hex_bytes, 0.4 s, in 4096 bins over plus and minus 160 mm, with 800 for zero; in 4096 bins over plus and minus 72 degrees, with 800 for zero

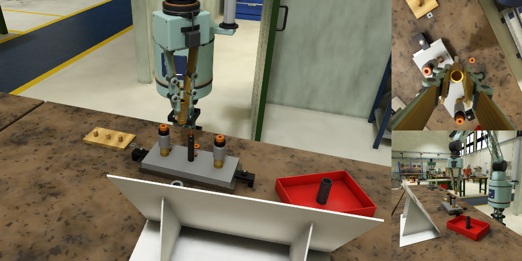R -32 436 831, 0 100 0, 83 0 56, 25. Camera 624, 1 54 84, 100 -1 0

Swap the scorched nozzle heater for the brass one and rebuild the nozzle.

6857A87357F5808B85FFD
